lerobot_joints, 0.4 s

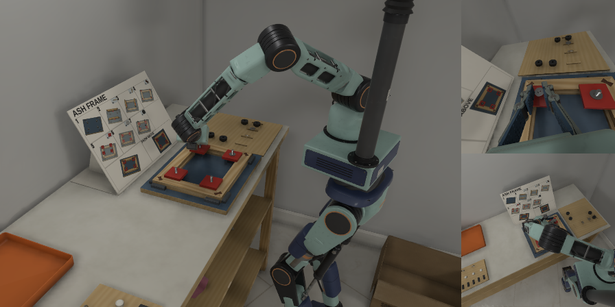R joints -72 57 -28 94 -32 59 -47, 479 219 77, 42 -70 -58, -86 -52 -1, 22. Torso joints 401. Base. Camera -371 1191 772, 51 -70 -50, -80 -61 4
{"j1.pos": -71.8, "j2.pos": 56.7, "j3.pos": -28.4, "j4.pos": 93.7, "j5.pos": -32.0, "j6.pos": 59.2, "j7.pos": -47.2, "grip.pos": 16, "t1.pos": 400.8, "forward.pos": 0.0, "left.pos": 0.0, "turn_left.pos": 0.0}

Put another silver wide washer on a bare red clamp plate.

{"j1.pos": -71.5, "j2.pos": 58.5, "j3.pos": -28.1, "j4.pos": 92.8, "j5.pos": -32.0, "j6.pos": 58.9, "j7.pos": -46.4, "grip.pos": 13, "t1.pos": 400.8, "forward.pos": -0.1, "left.pos": 0.1, "turn_left.pos": 0.0}
